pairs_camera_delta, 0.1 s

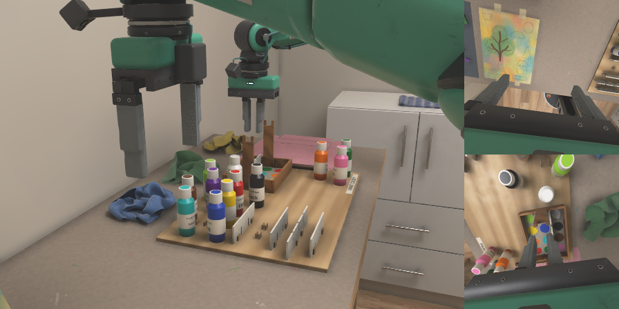R 50 -66 1079, 1 95 30, -93 -10 35, 18. L -72 -6 501, 1 95 30, 37 -28 89, 110. Base. Camera 1242, -1 -95 -30

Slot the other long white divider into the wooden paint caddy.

R: position x=+10 y=-1 z=-51 rotation rx=-0.1 ry=+0.0 rz=-0.2 | L: position x=+0 y=+1 z=+0 | base forward=+0 left=+0 turn_left=+0.0
